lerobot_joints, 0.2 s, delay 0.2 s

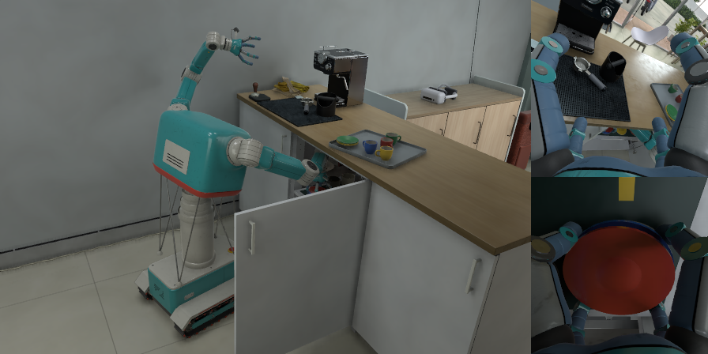R joints 69 29 -45 57 57 -88 -89, 618 -217 496, -1 0 -100, -52 85 0, 89, tips 0 -54 123, 51 0 123, 0 48 123, -50 0 123. L joints 116 68 -28 108 -103 82 30, 491 164 1180, 84 -48 -24, 10 -31 95, 120, tips 0 67 123, 66 0 123, 0 -66 123, -67 0 123. Torso joints 158. Base. Camera -1069 -1618 1618, 62 66 -43, 74 -67 3
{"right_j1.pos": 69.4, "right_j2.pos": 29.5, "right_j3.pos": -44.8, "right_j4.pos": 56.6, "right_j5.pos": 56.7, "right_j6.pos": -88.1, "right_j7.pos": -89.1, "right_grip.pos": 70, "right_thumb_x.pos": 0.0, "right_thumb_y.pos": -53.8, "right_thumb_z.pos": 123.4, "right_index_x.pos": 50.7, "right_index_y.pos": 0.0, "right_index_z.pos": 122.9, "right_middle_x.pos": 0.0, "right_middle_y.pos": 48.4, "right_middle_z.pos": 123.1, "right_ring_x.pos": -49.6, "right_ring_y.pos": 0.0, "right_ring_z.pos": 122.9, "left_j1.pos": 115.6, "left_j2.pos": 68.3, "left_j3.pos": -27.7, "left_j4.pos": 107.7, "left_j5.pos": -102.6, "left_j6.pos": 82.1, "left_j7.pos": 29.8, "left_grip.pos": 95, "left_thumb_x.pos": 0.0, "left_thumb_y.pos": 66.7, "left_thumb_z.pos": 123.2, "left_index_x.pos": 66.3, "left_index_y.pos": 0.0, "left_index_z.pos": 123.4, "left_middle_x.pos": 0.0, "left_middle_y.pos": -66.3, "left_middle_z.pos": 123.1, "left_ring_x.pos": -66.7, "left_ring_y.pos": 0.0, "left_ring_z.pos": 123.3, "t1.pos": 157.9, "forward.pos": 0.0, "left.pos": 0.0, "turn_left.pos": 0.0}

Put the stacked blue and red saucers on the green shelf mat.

{"right_j1.pos": 69.3, "right_j2.pos": 29.8, "right_j3.pos": -44.7, "right_j4.pos": 57.7, "right_j5.pos": 56.7, "right_j6.pos": -88.6, "right_j7.pos": -88.5, "right_grip.pos": 76, "right_thumb_x.pos": 0.0, "right_thumb_y.pos": -57.8, "right_thumb_z.pos": 123.3, "right_index_x.pos": 54.3, "right_index_y.pos": 0.0, "right_index_z.pos": 122.8, "right_middle_x.pos": 0.0, "right_middle_y.pos": 52.9, "right_middle_z.pos": 123.0, "right_ring_x.pos": -53.8, "right_ring_y.pos": 0.0, "right_ring_z.pos": 122.8, "left_j1.pos": 115.6, "left_j2.pos": 68.3, "left_j3.pos": -27.7, "left_j4.pos": 107.7, "left_j5.pos": -102.6, "left_j6.pos": 82.1, "left_j7.pos": 29.8, "left_grip.pos": 95, "left_thumb_x.pos": 0.0, "left_thumb_y.pos": 66.7, "left_thumb_z.pos": 123.2, "left_index_x.pos": 66.6, "left_index_y.pos": 0.0, "left_index_z.pos": 123.3, "left_middle_x.pos": 0.0, "left_middle_y.pos": -66.7, "left_middle_z.pos": 123.0, "left_ring_x.pos": -66.3, "left_ring_y.pos": 0.0, "left_ring_z.pos": 123.2, "t1.pos": 157.9, "forward.pos": 0.0, "left.pos": 0.0, "turn_left.pos": 0.0}
